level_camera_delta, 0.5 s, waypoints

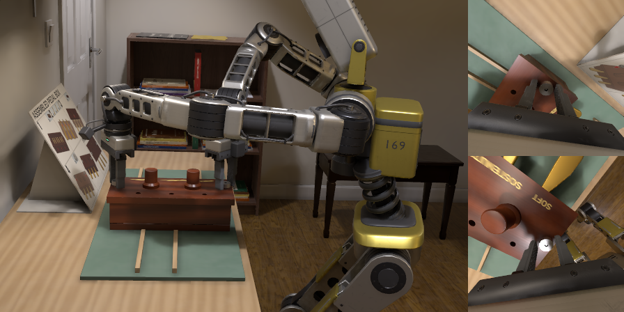R 3 499 1451, 0 100 0, 63 0 78, 35. L -263 500 1430, 0 100 0, -50 0 87, 35. Base. Camera 614, 1 28 96, 100 -5 0

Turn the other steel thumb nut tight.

R501500500500372500500 L500500500501371500500 B500500500
